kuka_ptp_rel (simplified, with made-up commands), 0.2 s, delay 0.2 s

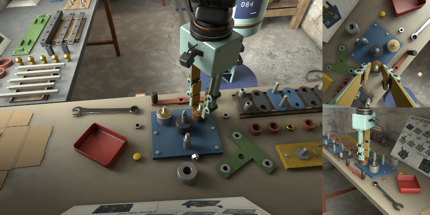R joints 26 50 99 1 31 33, 759 -349 76, 0 1 -100, -86 -51 0, 44. Torso joints 166. Camera 1179 -469 562, -65 0 -76, 6 100 -5

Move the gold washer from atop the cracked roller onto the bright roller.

PTP_REL {A1 0.01, A2 0.05, A3 -0.13, A4 0.04, A5 0.25, A6 -0.06}
GRIP(33.5)
